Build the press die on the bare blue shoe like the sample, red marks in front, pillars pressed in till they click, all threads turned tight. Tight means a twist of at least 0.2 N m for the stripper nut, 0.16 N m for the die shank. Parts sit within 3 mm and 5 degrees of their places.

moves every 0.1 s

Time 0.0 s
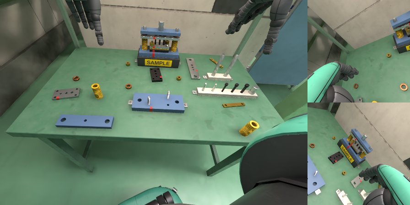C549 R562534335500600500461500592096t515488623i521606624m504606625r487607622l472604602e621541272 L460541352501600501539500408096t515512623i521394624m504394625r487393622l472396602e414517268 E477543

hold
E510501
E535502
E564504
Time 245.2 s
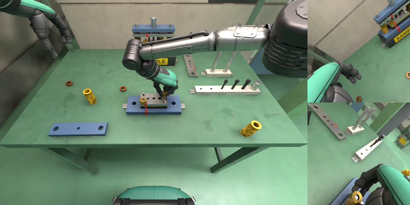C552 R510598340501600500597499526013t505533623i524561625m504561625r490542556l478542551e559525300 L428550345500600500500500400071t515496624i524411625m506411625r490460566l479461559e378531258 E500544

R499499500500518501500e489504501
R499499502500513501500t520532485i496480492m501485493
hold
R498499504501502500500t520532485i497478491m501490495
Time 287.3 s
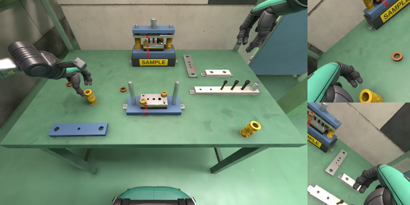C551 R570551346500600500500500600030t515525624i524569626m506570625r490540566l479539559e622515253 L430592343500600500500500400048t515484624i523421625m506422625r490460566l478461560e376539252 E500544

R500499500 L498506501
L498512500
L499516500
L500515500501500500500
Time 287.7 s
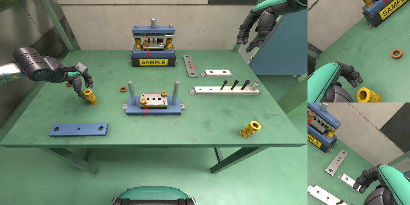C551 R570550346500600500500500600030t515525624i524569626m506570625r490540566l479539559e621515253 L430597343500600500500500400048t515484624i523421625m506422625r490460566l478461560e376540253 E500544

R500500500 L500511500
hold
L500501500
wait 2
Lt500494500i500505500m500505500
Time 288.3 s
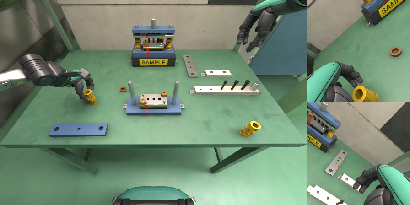C551 R570551347500600500500500600030t515525624i524569626m506570625r490540566l479539559e621515254 L430600343500600501500501400048t515484624i523421625m506422625r490460566l478461560e376541253 E500544

hold
Lt500494500i500505500m500505500
Lt500496500i500505500m500505500
Lt500496500i500505500m500505500
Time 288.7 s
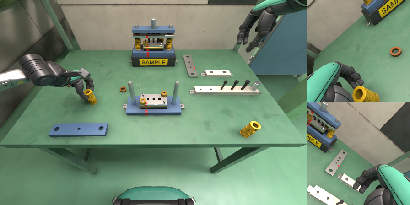C551 R570551347500600500500500600030t515525624i524569626m506570625r490540566l479539559e621515254 L430600343500600500500500400035t515478624i523428625m506428625r490460566l478461560e376541253 E500544

Lt500496500i500505500m500505500
Lt500496500i500505500m500505500
Lt500501500i500505500m500505500
Li501500500m500505500
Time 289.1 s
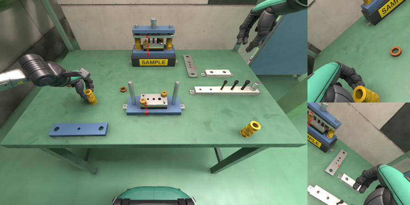C551 R570551347500600500500500600030t515525624i524569626m506570625r490540566l479539559e621515254 L430600343500600501500501400028t515476625i524433626m506434626r490460566l478461560e376541253 E500544

Lt501493499i500502499m500502499
Lt501486497i499504499m500502498r500500497l501500497
Lt501486497i499505499
L500496500t500490498i499504499r500500497
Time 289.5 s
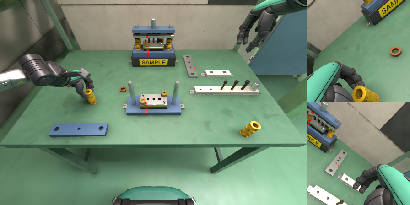C551 R570551347500600500500500600030t515525624i524569626m506570625r490540566l479539559e621515254 L430600343500600500500500400026t515474624i524433626m506433625r490460564l479461558e376541253 E500544

L500490500i499506499m500505499r500500497l501500498
L505479500t501490497i499506498m500506498l501500498
L513469498r500500497l500500498
L525462496t501488497i499506498r500500497l500500498
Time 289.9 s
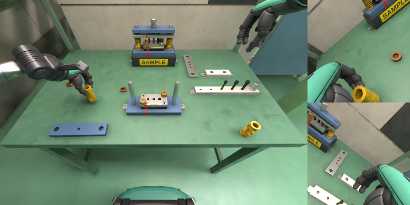C551 R570550346500600500500500600030t515525624i524569626m506570625r490540566l479539559e622515253 L432592343500600501500501400026t515474624i524433625m506434625r490460561l479461555e376540253 E500544

L536460495t501487497i499507499l500500498
L543462494t501486497m500506498r500499497l500499498
L546463493i499507498l500499498
L546463493e520492535
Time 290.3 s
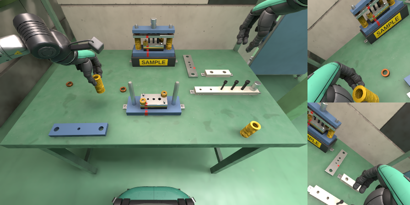C551 R570551347500600500500500600030t515525624i524569626m506570625r490540566l479539559e621515253 L449576340500600501500501400025t515474624i524433626m506434625r490459557l479460552e381539264 E500544

L546463493499500501500r500499499l500499499
L546464493
L546464493
L541473494r499498499l500499499
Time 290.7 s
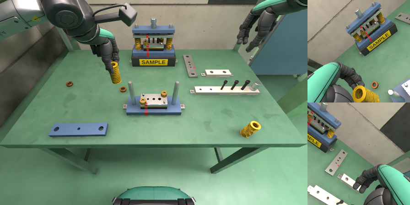C551 R570550346500600500500500600030t515525624i524569626m506570625r490540566l479539559e621515253 L469561337500600500500500400025t515474624i524433625m506434625r490458556l478459551e393534280 E500544

L532487495
L520500497
L508507498
L501508499
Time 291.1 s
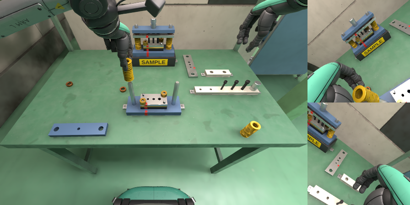C551 R570551346500600500500500600030t515525624i524569626m506570625r490540566l479539559e621515253 L479559336500600500500500400025t515474624i524433625m506434625r490457556l478458551e400533286 E500544

hold
L500501500
hold
hold
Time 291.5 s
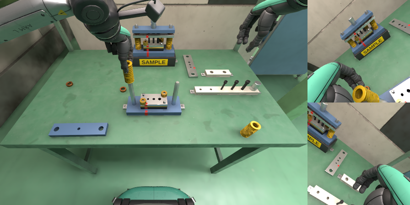C551 R570550346500600500500500600030t515525624i524569626m506570625r490540566l479539559e621515253 L479560336500600500500500400025t515474624i524433625m506434625r490457556l478458551e400534286 E500544

hold
L499505499501500499500
L499510499502500498500
L499513499501500498500
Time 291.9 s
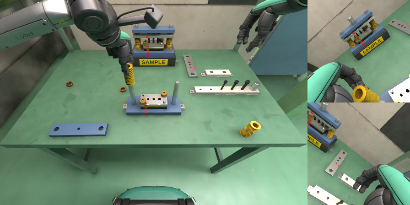C551 R570550346500600500500500600030t515525624i524569626m506570625r490540566l479539559e621515253 L479564336502600501500501400025t515474624i524433625m506434625r490457556l478458551e399535285 E500544

L499514499
L500520499
L500527500
L500530499
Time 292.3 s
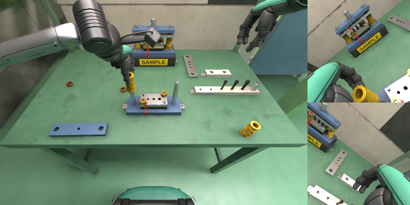C551 R570550346500600500500500600030t515525624i524569626m506570625r490540566l479539559e621515253 L478574336502600501500501400025t515474624i524433625m506434625r490457556l478458551e397539284 E500544

L500530499
L500531499
L500531499
L500527499
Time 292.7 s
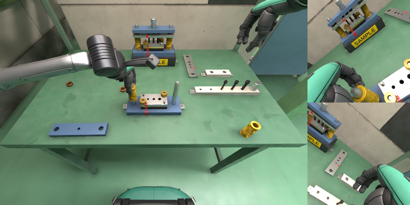C551 R570550346500600500500500600030t515525624i524569626m506570625r490540566l479539559e621515253 L478585336502600501501501400025t515474624i524433625m506434625r490457556l478458551e397544282 E500544

L500524499
L500518499
L500511499
L500504499t500487496
